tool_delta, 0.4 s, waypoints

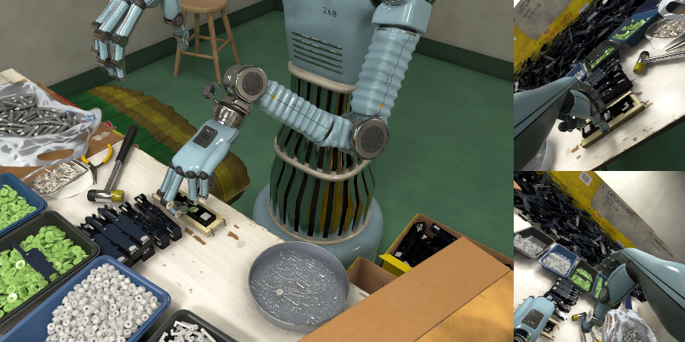R -166 308 650, 0 100 0, -65 0 -76, 108, tips 16 23 126, 25 155 127, 7 155 127, -11 156 122, -28 156 103. L -126 589 620, 4 100 3, 63 -5 77, 33, tips 16 -65 127, 25 -115 127, 7 -115 127, -9 -63 71, -21 -60 63. Camera 626, 0 64 76, 100 -1 0

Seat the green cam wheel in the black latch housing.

R500500500 L500500497500500500499t500501500i500500500m500501500r500500500l501500500
